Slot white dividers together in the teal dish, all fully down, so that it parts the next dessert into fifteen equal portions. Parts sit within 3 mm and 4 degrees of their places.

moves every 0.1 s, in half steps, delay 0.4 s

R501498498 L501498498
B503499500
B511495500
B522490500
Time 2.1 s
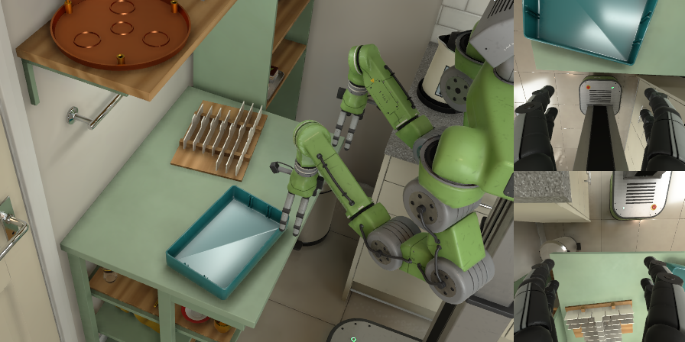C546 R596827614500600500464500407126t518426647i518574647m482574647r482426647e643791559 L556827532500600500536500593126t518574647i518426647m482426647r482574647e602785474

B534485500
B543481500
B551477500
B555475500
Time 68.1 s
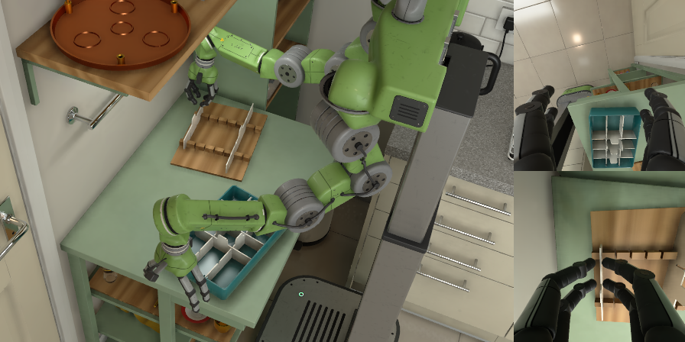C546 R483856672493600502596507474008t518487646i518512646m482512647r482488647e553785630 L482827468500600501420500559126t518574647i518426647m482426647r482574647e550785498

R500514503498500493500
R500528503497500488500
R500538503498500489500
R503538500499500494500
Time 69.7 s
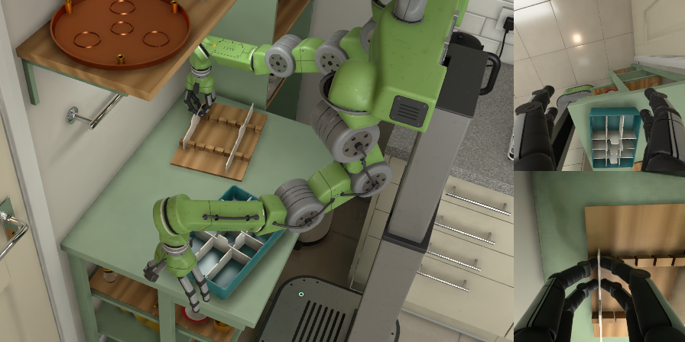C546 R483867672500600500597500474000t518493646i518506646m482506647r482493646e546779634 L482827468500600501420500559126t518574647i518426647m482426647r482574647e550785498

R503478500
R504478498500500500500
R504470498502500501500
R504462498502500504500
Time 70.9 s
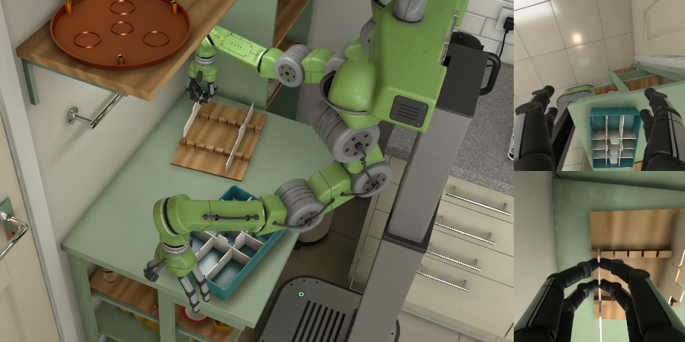C546 R484852672494600502597506475000t518494645i518506645m482506646r482494646e553784630 L482827468500600501420500559126t518574647i518426647m482426647r482574647e550785498

hold
R502498487498496499500
R500498470500492497500
R499498439499484492500
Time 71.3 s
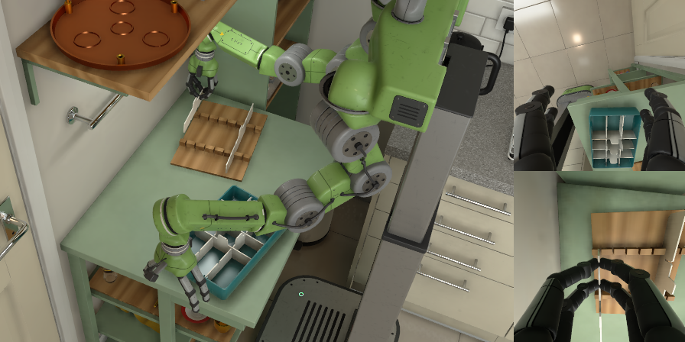C546 R484849672495600502597506475000t518494645i518506645m482506646r482494646e553784630 L482827469500600501420500559126t518574647i518426647m482426647r482574647e550785498

R498498413498476489500
R499498399497472490500
R501498396498472496500
R503498397498474499500
R503500397500474500500
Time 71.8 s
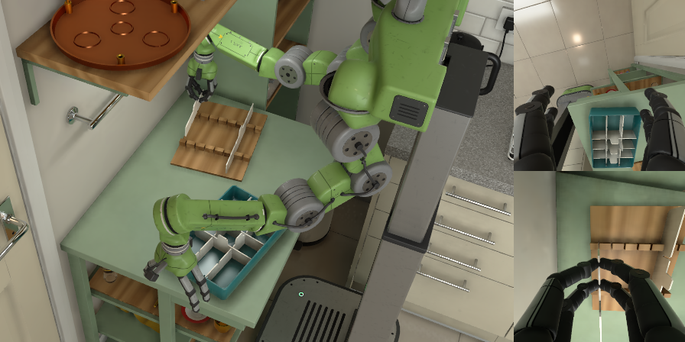C546 R484849664498600501598502482000t518494645i518506645m482506646r482494646e553785625 L482827469500600501420500559126t518574647i518426647m482426647r482574647e550785498

R503500397500472500500
R504500395498472499500
R504498395498474499500
R502498394497472500500
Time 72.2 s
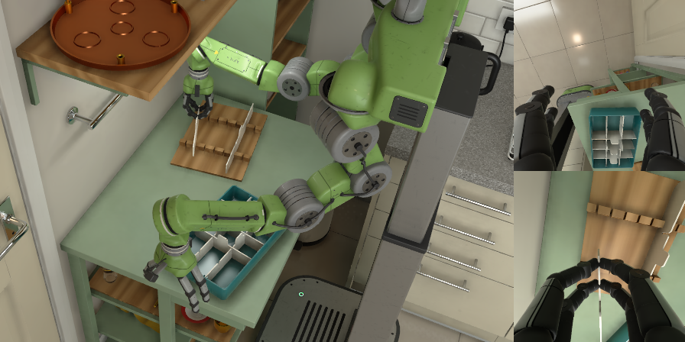C546 R483848642501600501600499502000t518494645i518506645m482506646r482494646e556788614 L482827468500600501420500559126t518574647i518426647m482426647r482574647e550785498

R503500392497472500500
R503500392498472499500
R505498391500474500500
R503498392499474502500
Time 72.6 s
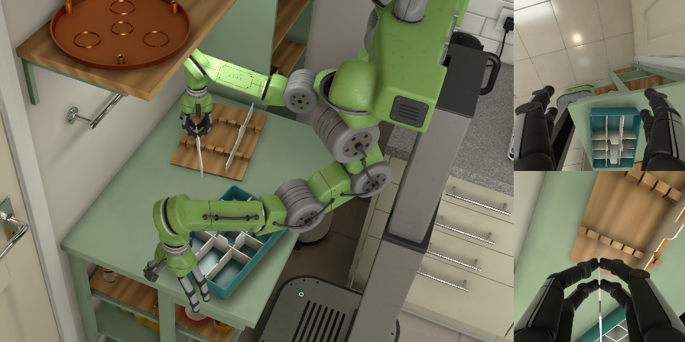C546 R483848618501600501597499524000t518494645i518506645m482506646r482494646e559791605 L482827468500600501420500559126t518574647i518426647m482426647r482574647e550785498

R505500391497472500500
R505500391498472499500
R506498389498474499500
R506498389497474500500
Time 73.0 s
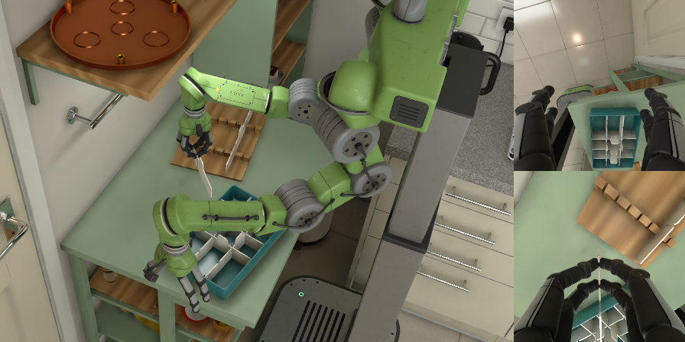C546 R483848598501600502592499540000t518494645i518506645m482506646r482494646e560792597 L482827468500600501420500559126t518574647i518426647m482426647r482574647e550785498

R507498388497472500500
R507498388499472502500
R507498388499472502500
R507500388498474499500
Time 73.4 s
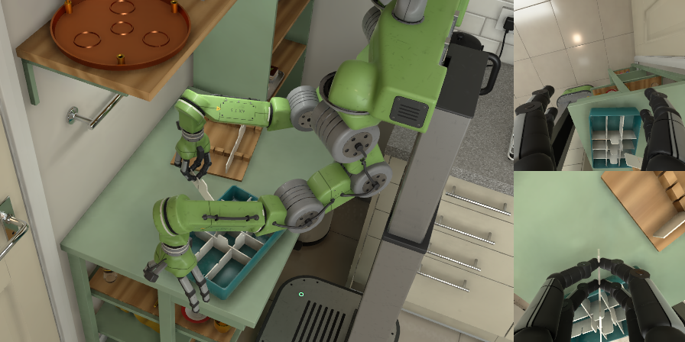C546 R484849575501600501582498557000t518494645i518506645m482506646r482494646e559791588 L482827468500600501420500559126t518574647i518426647m482426647r482574647e550785498

R508502386498474499500
R507504390497474500500
R509504419499480502500
R506500449499488502500
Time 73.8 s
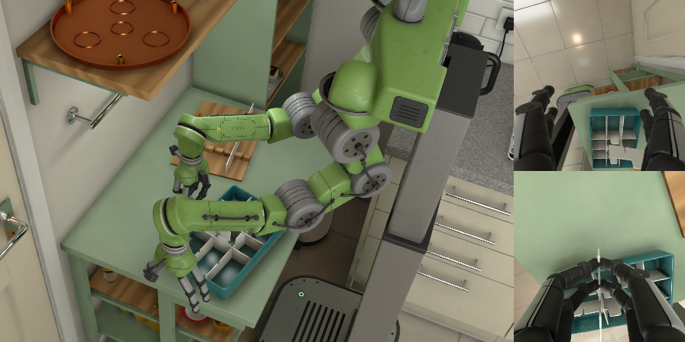C546 R485849552501600502569498572000t518494645i518506645m482506646r482494646e556788578 L482827468500600501420500559126t518574647i518426647m482426647r482574647e550785498

R504498478499494502500
R504496495
hold
hold
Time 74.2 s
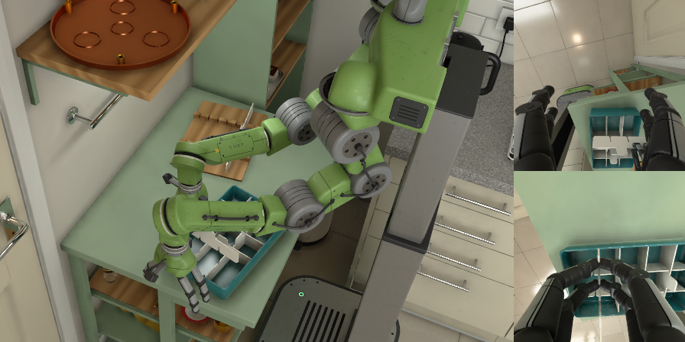C546 R486850532501600502556498583000t518494645i518506645m482506646r482494646e552784568 L482827468500600501420500559126t518574647i518426647m482426647r482574647e550785498

hold
hold
hold
hold
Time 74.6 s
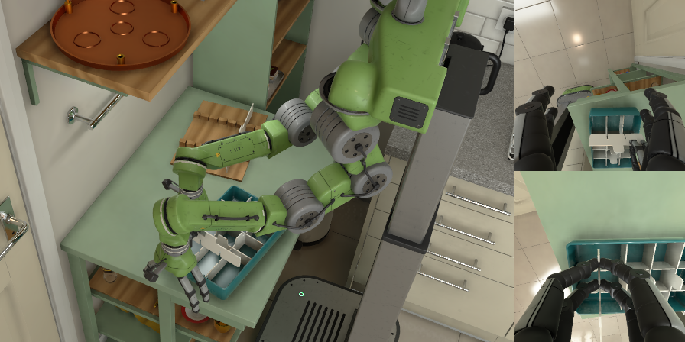C546 R486850530501600501555499583000t518494645i518506645m482506646r482494646e552783568 L482827468500600501420500559126t518574647i518426647m482426647r482574647e550785498

R502498504
hold
hold
hold
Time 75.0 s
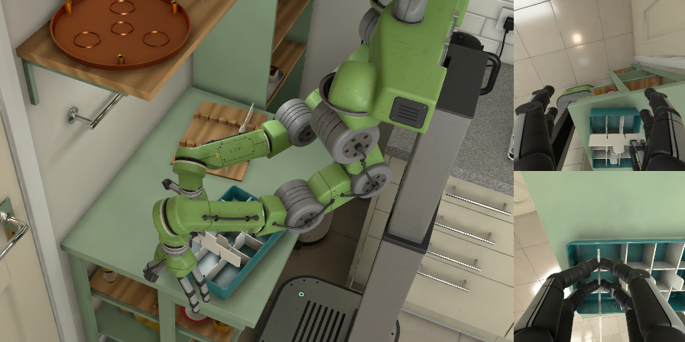C546 R486850530501600501555499583000t518494645i518506645m482506646r482494646e552784568 L482827468500600501420500559126t518574647i518426647m482426647r482574647e550785498

R501506498498500499500
R501514498
R500520500
R500522503
R502520501500500500500
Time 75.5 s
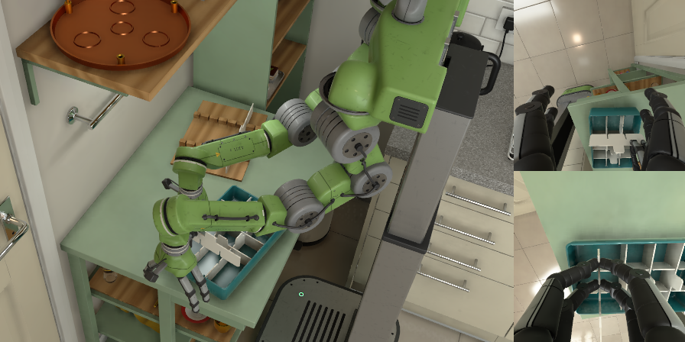C546 R486850530501600501555499583000t518494645i518506645m482506646r482494646e552783568 L482827468500600501420500559126t518574647i518426647m482426647r482574647e550785498

R502518501
R502516501
R503518502
R502522501
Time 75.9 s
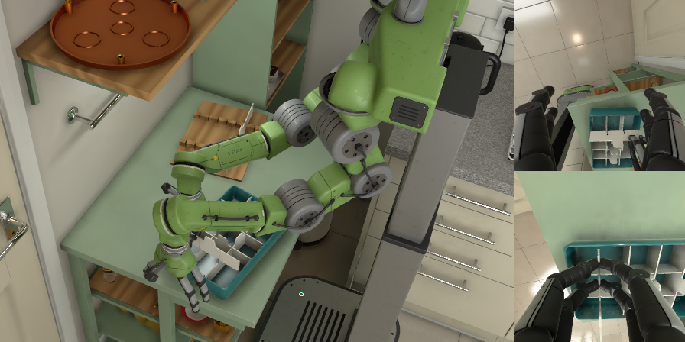C546 R486855530502600501555498583000t518494645i518506645m482506646r482494646e551784568 L482827468500600501420500559126t518574647i518426647m482426647r482574647e550785498

R503526500
R503528500
R503530502
R503528502
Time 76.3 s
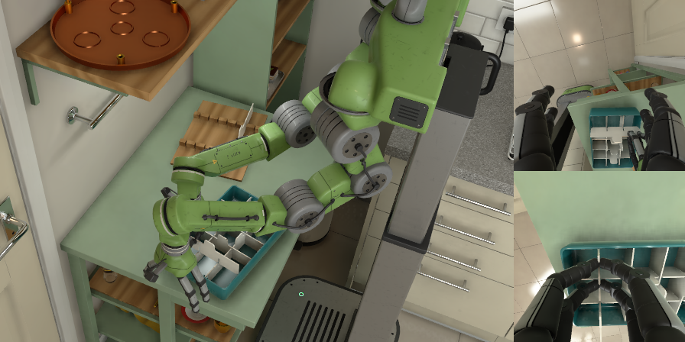C546 R485859530502600501555498583000t518494645i518506645m482506646r482494646e551784567 L482827468500600501420500559126t518574647i518426647m482426647r482574647e550785498

R503524502
R502516501
R502510501t500521488i500469480m500468479r500532480
Rt500507497i500488495m500488495r500512495
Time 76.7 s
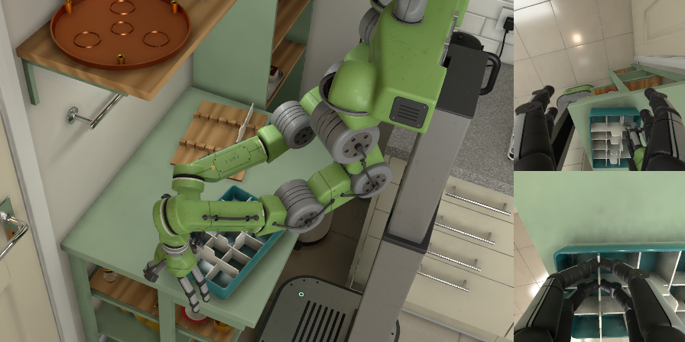C546 R485866530502600501555498583000t518494645i518506645m482506646r482494646e550785567 L482827468500600501420500559126t518574647i518426647m482426647r482574647e550785498

R504500501t500499500i500500501m500501500r500499500
Rt500499500i500501500
Rt500499499i500502499m500501499r500499499
Rt500499499i500502499m500501499r500499499
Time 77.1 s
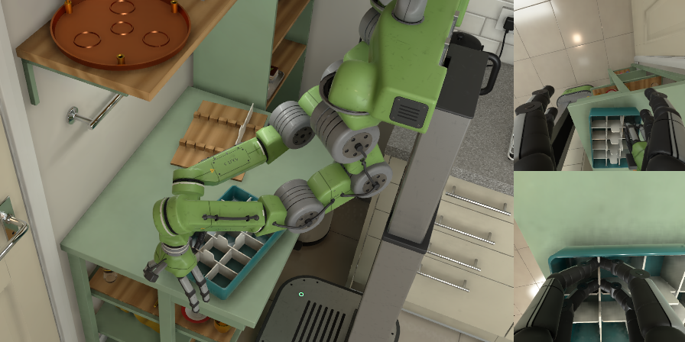C546 R485868530501600501555499583000t518493646i518506646m482506646r482493646e549784566 L482827468500600501420500559126t518574647i518426647m482426647r482574647e550785498

Rm500501500
R503496502t500499500m500501500r500499500
R503486502499500502500
R503474502t500501500
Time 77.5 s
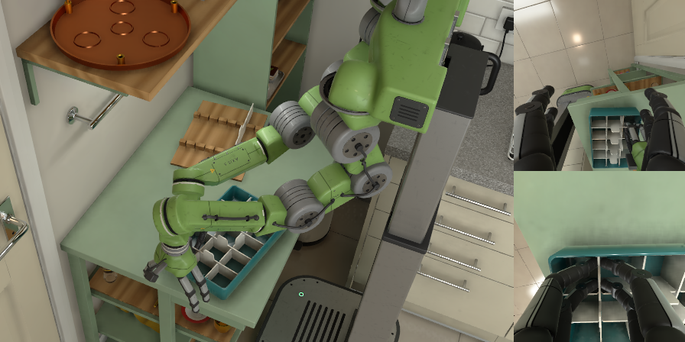C546 R485868530501600501555499583002t518491645i518509646m482508646r482491646e549784566 L482827468500600501420500559126t518574647i518426647m482426647r482574647e550785498

R503462502499500502500t500500501i500502500m500502500r500499500
R502448501t500496501i500505501m500505501r500495501
R503434500t500489501i500511501m500511501r500490501
R504424501t500484501i500515501m500515501r500485501
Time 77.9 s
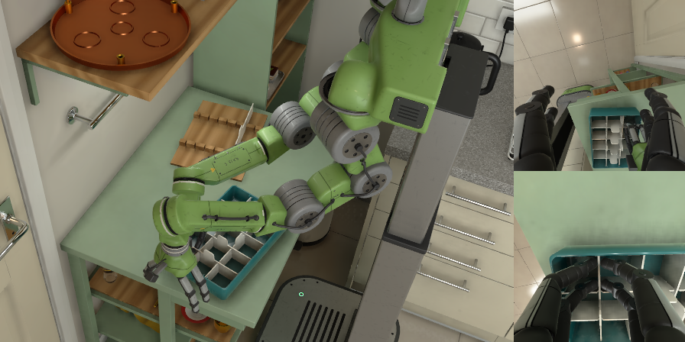C546 R485866530501600500555499583003t518490645i518509646m482509646r482490646e550785567 L482827468500600501420500559126t518574647i518426647m482426647r482574647e550785498

R514426508t500482500i500518500m500518500r500482500
R530436517t500482500i500519500m500519500r500481500
R556452532t500482500i500519500m500519500r500481500
R573462543t500482500i500519500m500519500r500481500
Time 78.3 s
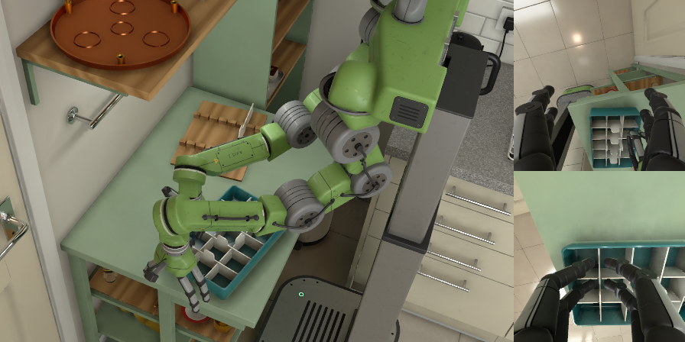C546 R485853530500600500555500583022t518481646i518519647m482518647r482482647e552785568 L482827468500600501420500559126t518574647i518426647m482426647r482574647e550785498

R568470539t500482500i500519500m500519500r500481500
R545472526t500484500i500517500m500517500r500483500
R523482512
Rm500506499
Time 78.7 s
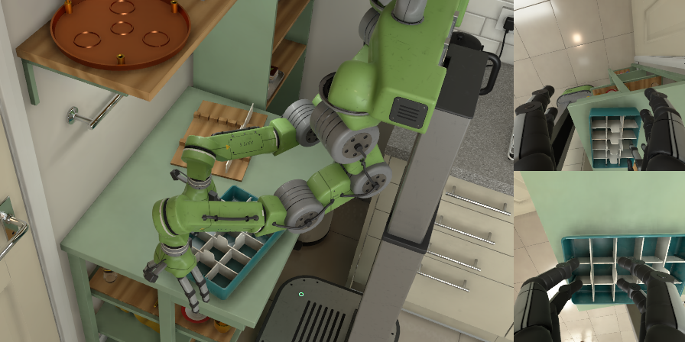C546 R495842535500600500555501583067t518458647i518541647m482541647r482459647e562788574 L482827468500600501420500559126t518574647i518426647m482426647r482574647e550785498

hold
hold
hold
hold
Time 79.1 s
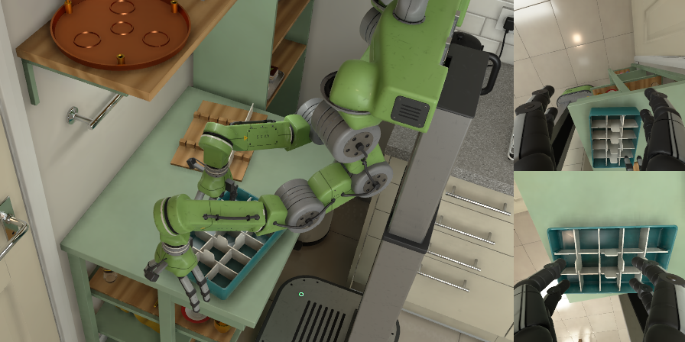C546 R501838538500600500555500583098t518442647i518557647m482557647r482443647e567789576 L482827468500600501420500559126t518574647i518426647m482426647r482574647e550785498

hold
hold
hold
hold
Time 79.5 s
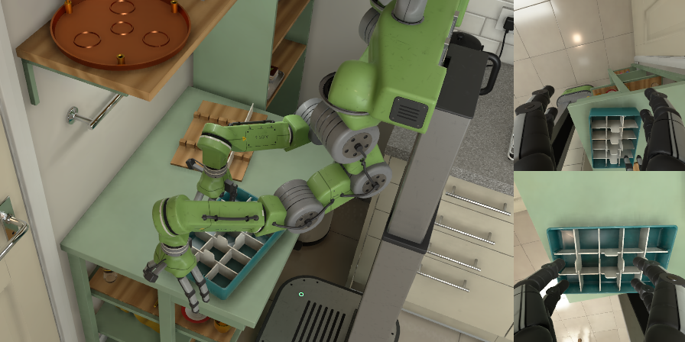C546 R501839538501600500555500583099t518442647i518557647m482558646r482443647e566789576 L482827468500600501420500559126t518574647i518426647m482426647r482574647e550785498

hold
hold
hold
hold
hold
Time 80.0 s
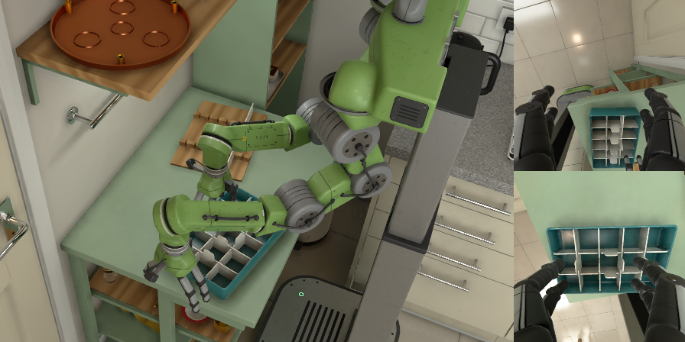C546 R501839538501600500555500583099t518442647i518557647m482558646r482443647e566789576 L482827468500600501420500559126t518574647i518426647m482426647r482574647e550785498

hold
hold
hold
hold
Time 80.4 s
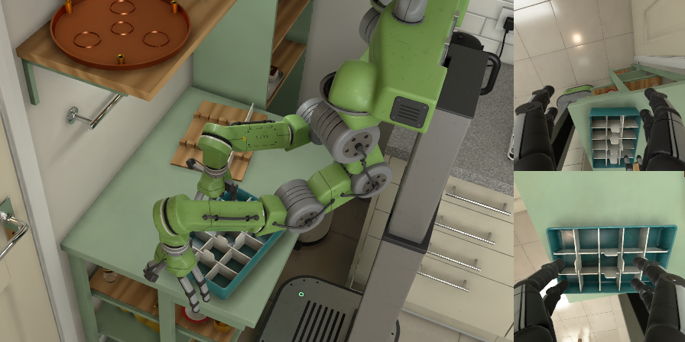C546 R501839538501600500555500583099t518442647i518557647m482558646r482443647e566789576 L482827468500600501420500559126t518574647i518426647m482426647r482574647e550785498

hold
hold
hold
hold
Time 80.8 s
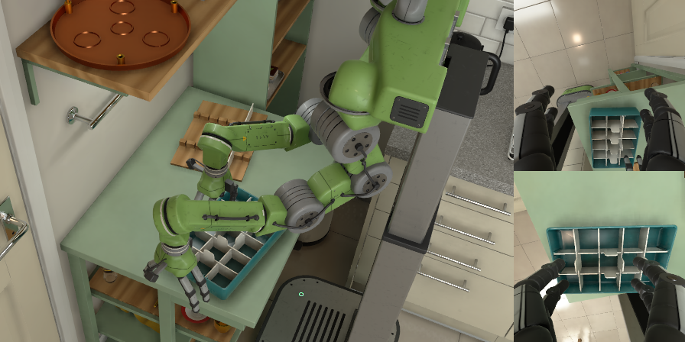C546 R501839538501600500555500583099t518442647i518557647m482558646r482443647e566789576 L482827468500600501420500559126t518574647i518426647m482426647r482574647e550785498

done
